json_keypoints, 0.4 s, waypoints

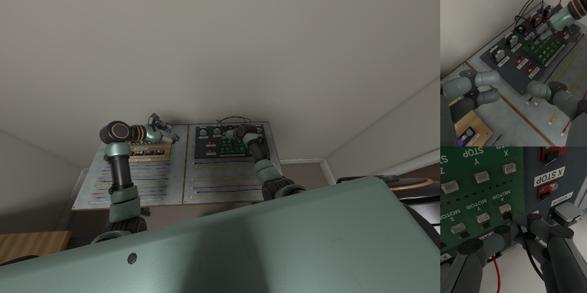R 603 -157 60, 46 32 -83, 20 87 45, 0, tips 0 0 145, 12 7 148, -12 1 147. L 553 102 268, 37 -64 -67, -87 -50 0, 30, tips 0 24 130, 12 -23 131, -12 -23 130. Base. Camera 121 -15 812, 49 -11 -86, -22 -98 0
{"right": {"points": [547.0, -194.6, 159.5, 600.5, -165.2, 55.7, 604.6, -147.8, 64.6], "thumb": [0.0, -0.1, 144.5], "index": [11.5, 6.9, 148.1], "middle": [-11.5, 1.0, 147.0]}, "left": {"points": [508.0, 179.3, 347.9, 531.2, 89.6, 267.7, 574.3, 114.6, 267.7], "thumb": [0.0, 24.0, 129.8], "index": [11.5, -22.8, 130.7], "middle": [-11.5, -22.9, 130.4]}, "base": [0.0, 0.0, 0.000]}

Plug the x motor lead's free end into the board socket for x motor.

{"right": {"points": [547.0, -194.6, 162.2, 600.9, -165.5, 58.6, 605.0, -147.8, 67.7], "thumb": [0.0, 9.5, 140.0], "index": [11.5, -5.9, 142.6], "middle": [-11.5, -8.7, 142.5]}, "left": {"points": [506.8, 179.3, 348.2, 530.1, 89.6, 268.0, 573.2, 114.6, 268.1], "thumb": [0.0, 23.8, 130.3], "index": [11.5, -22.8, 131.1], "middle": [-11.5, -23.3, 130.5]}, "base": [-0.1, -0.1, 0.000]}
